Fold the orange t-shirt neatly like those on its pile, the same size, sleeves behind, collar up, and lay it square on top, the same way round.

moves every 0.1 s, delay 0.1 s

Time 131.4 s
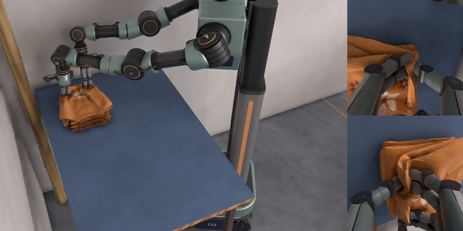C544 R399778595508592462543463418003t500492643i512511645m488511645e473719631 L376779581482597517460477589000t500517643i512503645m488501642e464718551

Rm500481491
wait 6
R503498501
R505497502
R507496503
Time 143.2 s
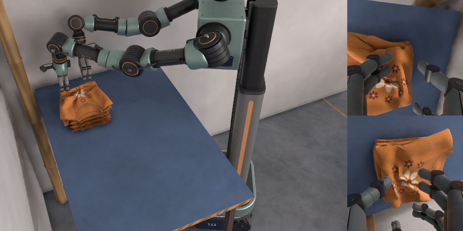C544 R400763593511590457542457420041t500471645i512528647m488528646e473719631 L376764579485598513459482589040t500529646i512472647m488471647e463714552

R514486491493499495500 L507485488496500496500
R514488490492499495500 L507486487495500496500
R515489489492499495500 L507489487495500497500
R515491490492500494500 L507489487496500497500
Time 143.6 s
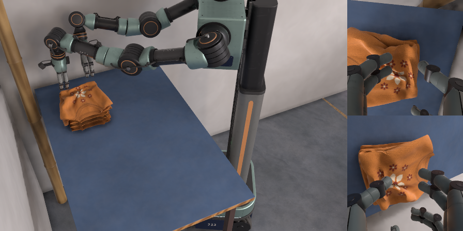C544 R405757589518584448539445426041t500471645i512528647m488528646e474721631 L378759574490599507458489590040t500529646i512472647m488472647e461712551

R513492490493499495500 L507491488496500497500
R511494492494499496500 L506493490497500497500
R508495495 L505496494498500498500
R504498499498500499500
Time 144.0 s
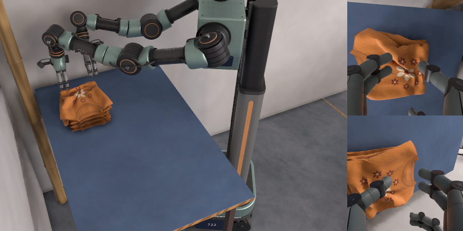C544 R410755585523577441536436432041t500471645i512528647m488528646e475723630 L380756570494600503458495591040t500529646i512472647m488472647e461711550

hold
hold
B500500501
B500498511
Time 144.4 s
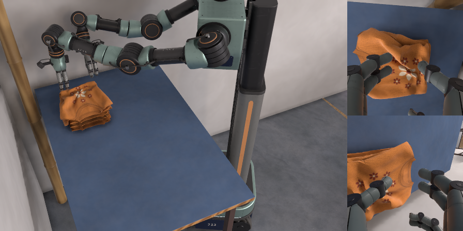C544 R410754585524576440536436432041t500471645i512528647m488528646e475723631 L380756570494600502458495591040t500529646i512472647m488472647e461711550

B499495528
B498493545
B497491556
B497490560
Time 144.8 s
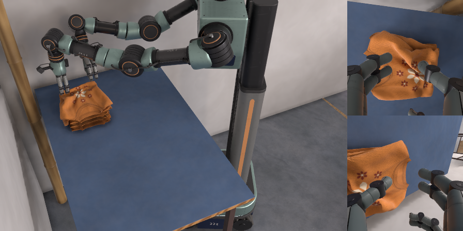C544 R411754574529576442542435436041t500471645i512528647m488528646e471723624 L383756556494600502450496586040t500529646i512472647m488472647e466711542

B498491553
B499494539
B499497520
hold
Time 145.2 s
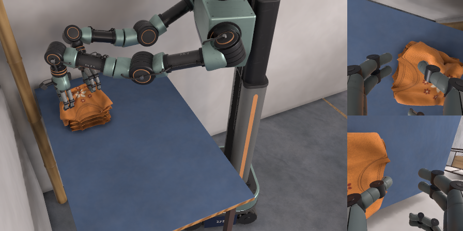C544 R416754557537576447550436442041t500471645i512528647m488528646e468723616 L390756535494600501438495579040t500529646i512472647m488472647e473711534

hold
hold
hold
hold
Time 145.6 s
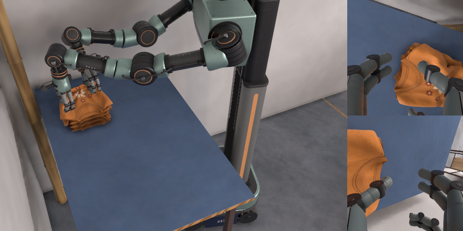C544 R416754557537576447550436442041t500471645i512528647m488528646e468723616 L391756535494600501438495578040t500529646i512472647m488472647e473711534

L503499500500510501500t500505500i500495500m500495500
L505500499501521502500
L508501497502527503500m500496500
L510502496504528504500
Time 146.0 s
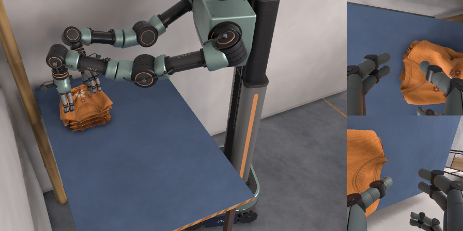C544 R416754557537576447550436442041t500471645i512528647m488528646e468723616 L392756535492600504459493591048t500533646i512468647m488468647e475715534

L512503495505531505500
L513504494506533507500
L515504494506534509500
L517505493507536511500
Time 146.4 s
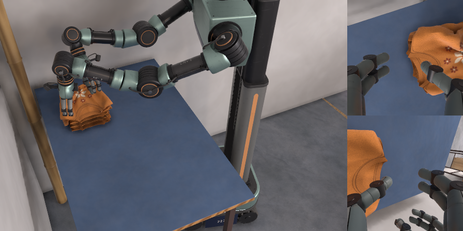C544 R416754557537576447550436442041t500471645i512528647m488528646e468723616 L396758533487598517506484598049t500534646i512467647m488467647e480726529

L518505493507537514500
L518506492507538516500
L519506492507539518500
L518506493506539520500
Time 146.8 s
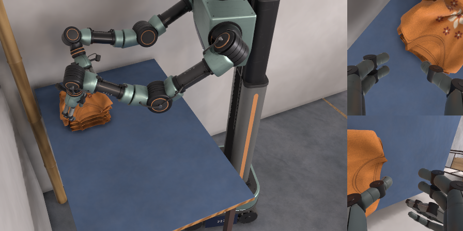C544 R416754557537576447550436442041t500471645i512528647m488528646e468723616 L404760530480591536559483579049t500534646i512467647m488467647e488738521

L518507493505538523500
R501499501500501500500 L518506493503537525500
R501499501502504498500 L517506493502537527500
R501499501504508495500 L516506494501537528500
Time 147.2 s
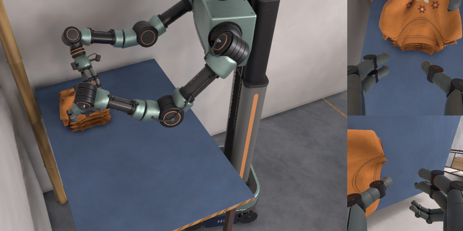C544 R416755557536576447548436440041t500471645i512528647m488528646e468723616 L410763527473581553593509534049t500534646i512467647m488467647e499746511

R500498501506511493500 L515505494499535529500
R499498501508514492500 L513504495497534531500
R498498501509516491500 L511503496495533531500
R498498501510518491500 L509503497493532532500
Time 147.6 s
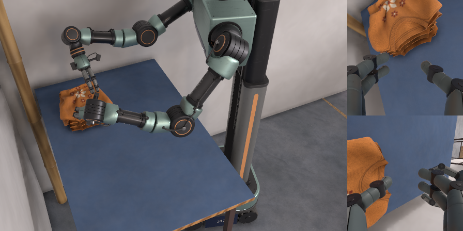C544 R415754557535578448528439426041t500471645i512528647m488528646e468722616 L416765525470570564586549487049t500534646i512467647m488467647e507749503

R497498501510520491500 L506501499490532532500
R496498500511521490500 L504501500488531531500
R496498501511522490500 L502499501487530530500
R495498501511522491500 L501500501487529529500
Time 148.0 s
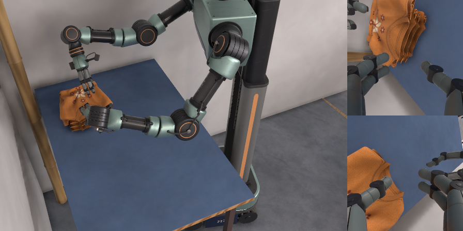C544 R413754557531581451495450414041t500471645i512528647m488528646e468720615 L417766524468567567542573447049t500534646i512467647m488467647e510750501

R495498500511523491500 L501499501487529529500
R495497500511524491500 L501498501487529529500
R496498500510524491500 L501498500487527528500
R496498500510524491500 L501499501487526527500
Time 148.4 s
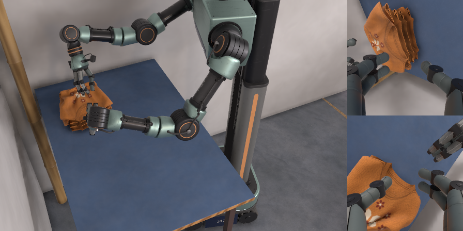C544 R410754556526585454460467415041t500471645i512528647m488528646e467719613 L417766524469567568485567427049t500534646i512467647m488467647e510750501

R496498501510523492500 L501499501488525526500
R496497501509523492500 L501499501488525525500
R496498501508523492500 L501499501488524524500
R497499501507522493500 L501499501489523523500
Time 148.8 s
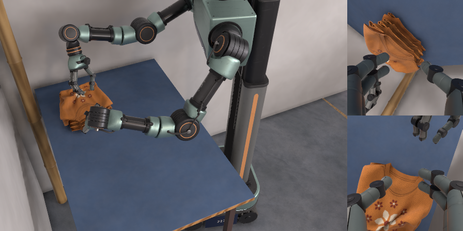C544 R408753556522588458431484430041t500471645i512528647m488528646e467716612 L417766524469567567440541431049t500534646i512467647m488467647e510750501

R498499501507520493500 L501499501490522522500
R499498501506519494500 L501499501491520521500
R499498501505517494500 L501498501491518519500
R500499501503514495500 L501499501492516516500
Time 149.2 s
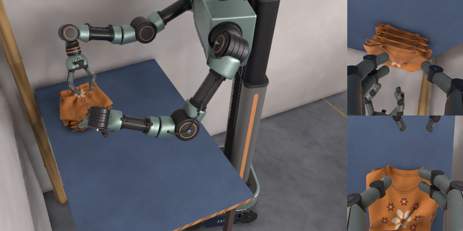C544 R406753556519590460413497451041t500471645i512528647m488528646e467716612 L417766524468567567414510450049t500534646i512467647m488467647e510750501

R500498501502509497500 L501499501495510510500
hold
hold
L501498501500500500500
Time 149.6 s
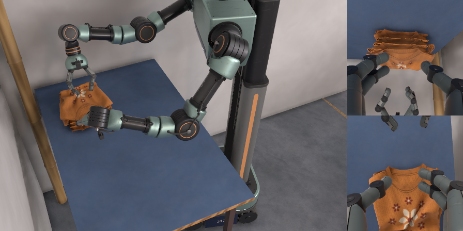C544 R406753556518590461409500458041t500471645i512528647m488528646e467715612 L417766524468567567409500458049t500534646i512467647m488467647e510750501

hold
hold
R502499502
L500498501
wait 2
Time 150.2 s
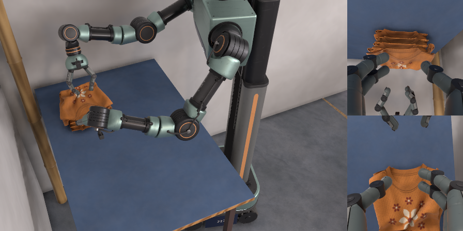C544 R406753556518590461409500458041t500471645i512528647m488528646e467716612 L417766524468567567409500457049t500534646i512467647m488467647e510750501

hold
R502501502 L501501501
R502507502e498506501 L501508501e498508501
R502516501e498514501 L501517501e498517501
R501523501e498520501 L501524501e498522501
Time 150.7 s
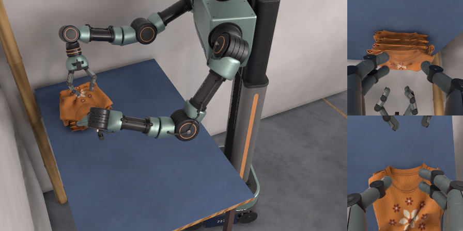C544 R406757556518590461409500458041t500471645i512528647m488528646e467719612 L417770524468567567410500457049t500534646i512467647m488467647e510754502

R501525501e499520501 L500525501e499522501
R502523502e499520501 L501523501e499521501
R502518502e498518501 L502518501e498520500
R502511501e497514501 L502510501e497517500
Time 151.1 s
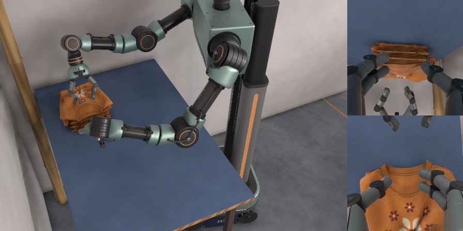C544 R406767556518590461409500458041t500471645i512528647m488528646e467729612 L417779524468567567409500457049t500534646i512467647m488467647e510763502

L501503501
hold
hold
hold
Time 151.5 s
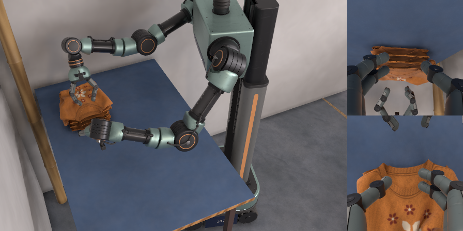C544 R406768556518590461409500458041t500471645i512528647m488528646e467731611 L417780524468567567409500457049t500534646i512467647m488467647e510765501

hold
R500502501 Lt500508500i500493500m500493500
R500505501500500501500 Lt500516500i500484500m500484500
R499507501500500502500 Lt500523500i500477500m500477500
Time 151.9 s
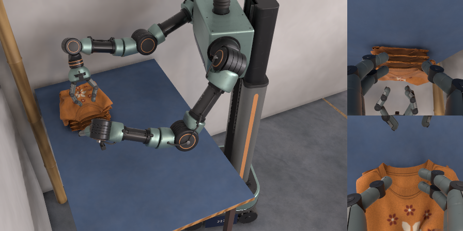C544 R406769556518590461409500458041t500471645i512528647m488528646e467731612 L417781524468567567410500457062t500540646i512461647m488461647e510765501

R499509501500500503500 Lt500521500i500476500m500476500
R499509501500500503500 Lt500516499i500483499
R500510500500500503500
R499510500500500503500
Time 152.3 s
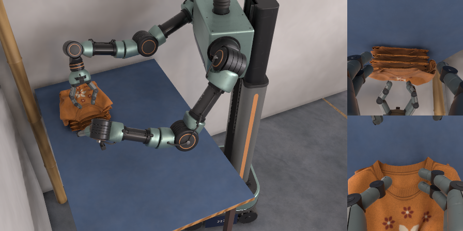C544 R405773556514591461409496458041t500471645i512528647m488528646e469733611 L417781524468567567410500457106t500562645i512438647m488438647e510765502

R499510500500500503500 Lt500502500
R499510501500500503500
R499508500
R499507501500500502500
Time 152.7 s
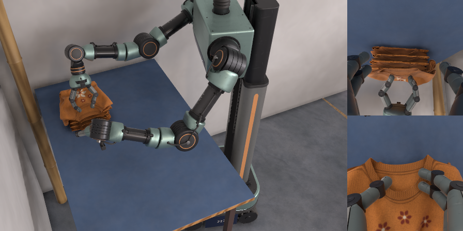C544 R404778555511591461410493458041t500471645i512528647m488528646e470735611 L417781524468567567409500457109t500564645i512437646m488438647e510765502

R499506501500500502500 L501499501
hold
hold
Rm500500501
hold
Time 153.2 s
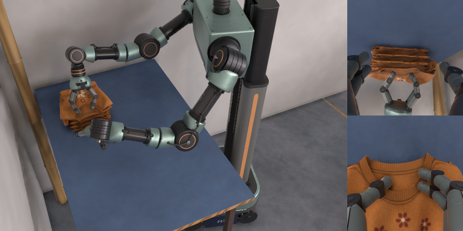C544 R403779555510592461410492458040t500471645i512528647m488527647e470736611 L417781524468567567410500457109t500564645i512437646m488438647e510765502

R501500501
R502502501
R502504501m500501500
R502505501
R501499501
hold
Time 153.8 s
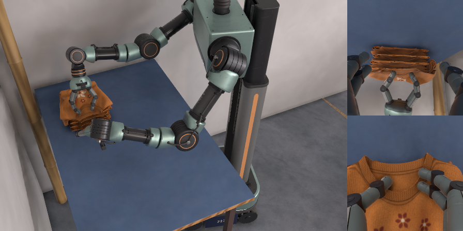C544 R403780555509592461410491458040t500471645i512528647m488527646e470736611 L417780524468567567410500457109t500564645i512437646m488438647e510765502

R501499501m500501501
Rm500502501
hold
hold
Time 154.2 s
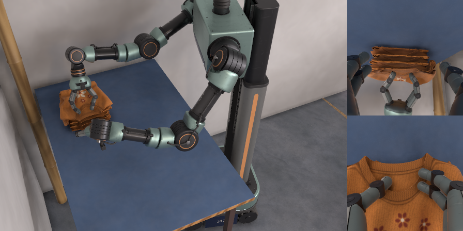C544 R403780555510592461410492458040t500471645i512528647m488528647e470736611 L417781524468567567409500457109t500564645i512437646m488438647e510765502

Rm500502501
R502500501
hold
R502501501
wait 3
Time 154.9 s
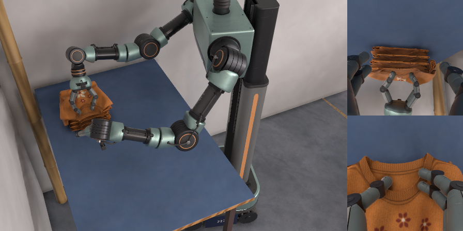C544 R403780555509592461410491458040t500471645i512528647m488528647e470736611 L417781524468567567410500457109t500564645i512437646m488438647e510765502

hold
Rt500505500i500495500m500495500
hold
Rt500505500i500495500m500495500
Rt500505500i500495500m500494500
Rt500505500i500495500
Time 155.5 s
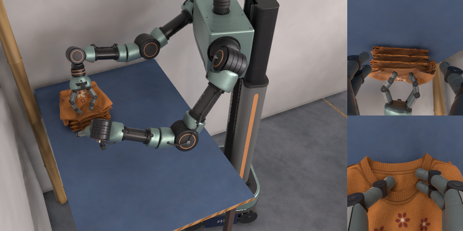C544 R403780555509592461410491458031t500476645i512523647m488526647e470736611 L417781524468567567410500457109t500564645i512437646m488438647e510765502

Rt500505500i500495500m500494500
Rt500505500i500495500m500493499
Rt500505500i500495500m500498499
Rt500505500i500495500
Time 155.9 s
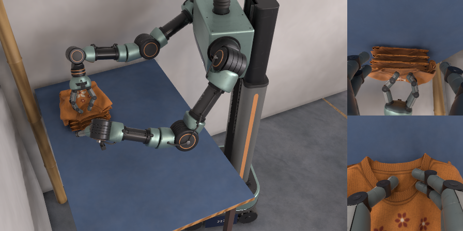C544 R403779555509592461410491458021t500483645i512517647m488524647e470736611 L417781524468567567410500457109t500564645i512437646m488438647e510765502

Rt500505500i500495500
Rt500505500i500495500m500499500
Rt500505500i500495500
Rt500505500i500495500
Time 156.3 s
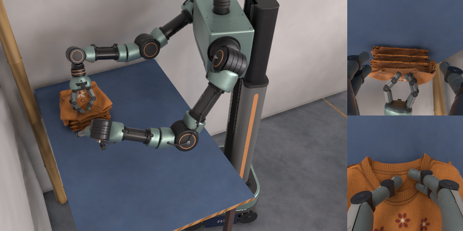C544 R403780555509592461410491458013t500488645i512511647m488525647e470736611 L417781524468567567410500457109t500564645i512437646m488438647e510765502

Rt500505500i500495500m500499500
Rt500505500i500495500
Rt500505500i500495500
Rt500505500i500495500
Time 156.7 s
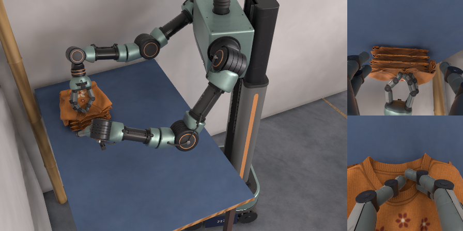C544 R403780555509592461410491458005t500494646i512506647m488525647e470736611 L417781524468567567410500457109t500564645i512437646m488438647e510765502

Rt500505500i500494500m500499500
Rt500505498i500495498m500495499
Rt500516491i500486493m500485496
Rt500526482i500478487m500476492
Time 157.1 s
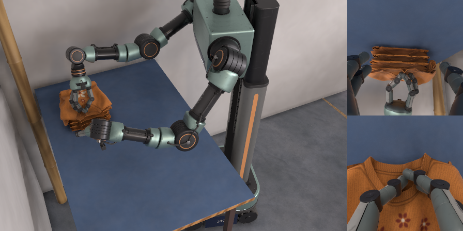C544 R403780555509592461410491458000t500498645i512504647m488523646e470736611 L417781524468567567410500457109t500564645i512437646m488438647e510765502

R502501502t500527481i500476486m500475491
Rt500522484m500483493
Rt500520486m500488495
R501500501
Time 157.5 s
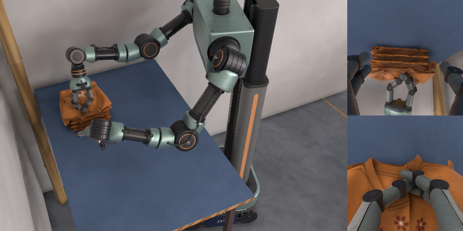C544 R403780555510592461410492458000t500506641i512501645m488511643e470736611 L417781524468567567409500457109t500564645i512437646m488438647e510765502

hold
hold
R502501502i500478487
hold
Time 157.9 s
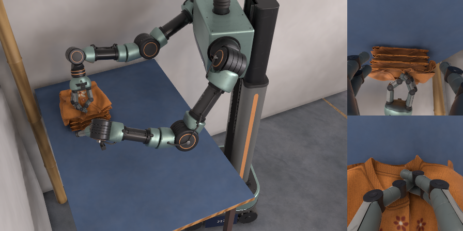C544 R403780555510592461410491458000t500506641i512501645m488510643e470736611 L417781524468567567410500457109t500564645i512437646m488438647e510765502

hold
hold
hold
Ri500479488
hold
hold
hold
Rm500488495
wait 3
R502499502
R502496502500500499500
R501494502499500499500
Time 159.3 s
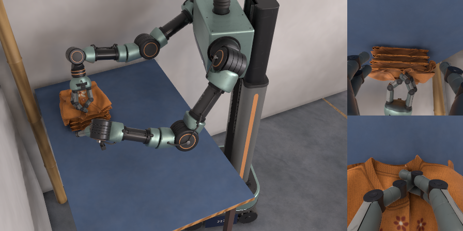C544 R403780555510592461410492458000t500507641i512499645m488511643e470736611 L417781524468567567410500457109t500564645i512437646m488438647e510765502

R501491502499500499500
R501490503499500498500
R502489502499500498500
R501490502
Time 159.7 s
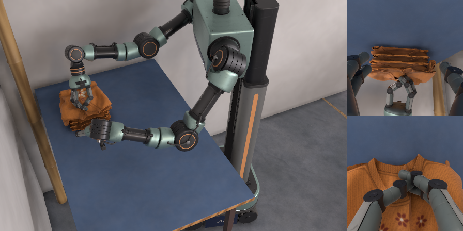C544 R403777556512591460410494458000t500507641i512498645m488511643e469734612 L417781524468567567409500457109t500564645i512437646m488438647e510765502

R501491502499500499500
R501491502499500498500i500481489
R502493502
R502495502t500515487i500484489
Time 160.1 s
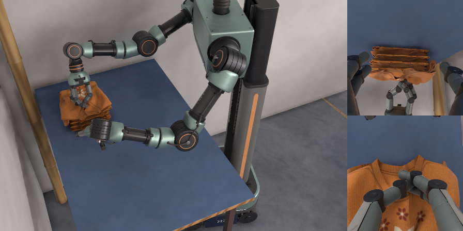C544 R403774556514590459409495458000t500507641i512496644m488511643e468732612 L417781524468567567409500457109t500564645i512437646m488438647e510765502

R502498502499500500500t500514488i500486491m500487495
Rt500510492i500490493m500491497
Rt500505496i500495497m500497499
Rt500501498i500498499m500500501
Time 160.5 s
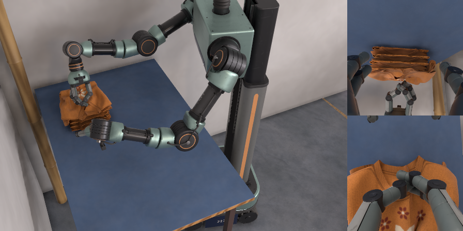C544 R404773556514590458409495458000t500506640i512495643m488510643e468733612 L417781524468567567410500457109t500564645i512437646m488438647e510765502

R501497504501500501500t500491502i500509503m500507502
R500494506502500501500t500474504i500527505m500519503
R500493508503500501500t500456504i500542505m500525503
R500493509503500501500t500458505i500541507m500523502
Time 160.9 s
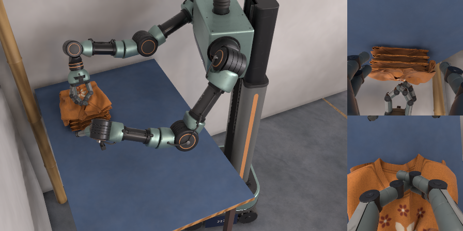C544 R403772557513591460409495458000t500498640i512499642m488521646e468733612 L417781524468567567410500457109t500564645i512437646m488438647e510765501

R500494510503500502500t500471502i500528502
R500495509503500502500i500514500
R501497508503500502500i500507499
R501498507504500502500t500499501
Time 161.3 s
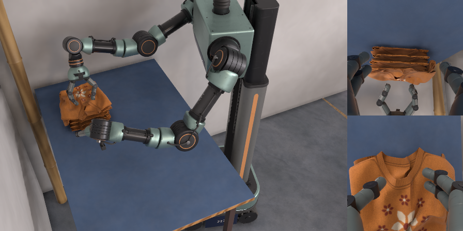C544 R402770561511593465410494458062t500460644i512538648m488539647e468734612 L417781524468567567409500457109t500564645i512437646m488438647e510765501

R501500506504500502500
R500501504504500502500
R500503503504500501500m500499500
R500504503503500501500
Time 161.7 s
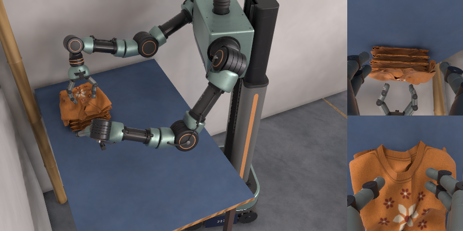C544 R402771563509595469410495457063t500459645i512540647m488540647e468733612 L417781524468567567410500457109t500564645i512437646m488438647e510765502

R501505503502500501500i500499499
R501505502502500501500
hold
hold
